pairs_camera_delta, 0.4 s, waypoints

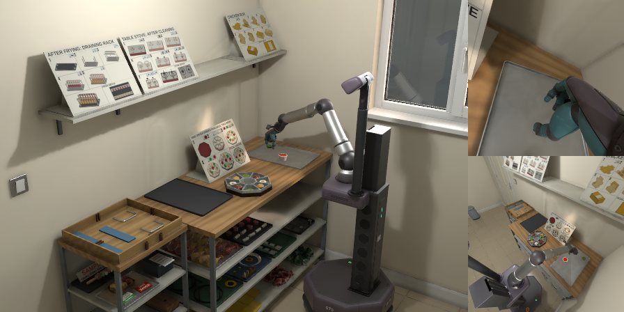R 238 -67 3725, 0 93 37, -56 -30 77, 29, tips 15 16 125, 15 77 125, 7 44 74, -10 40 66, -21 39 59. Base. Camera 1406, 0 -93 -37

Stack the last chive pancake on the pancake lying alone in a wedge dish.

position x=+7 y=-47 z=+149 rotation rx=+0.2 ry=-1.2 rz=-0.3 grip=-1 thumb thumb_x=+0 thumb_y=+0 thumb_z=+0 index index_x=+0 index_y=-1 index_z=+0 middle middle_x=+0 middle_y=+0 middle_z=+0 ring ring_x=+0 ring_y=+0 ring_z=+0 little little_x=+0 little_y=+0 little_z=+0 | base forward=+0 left=+0 turn_left=+0.0
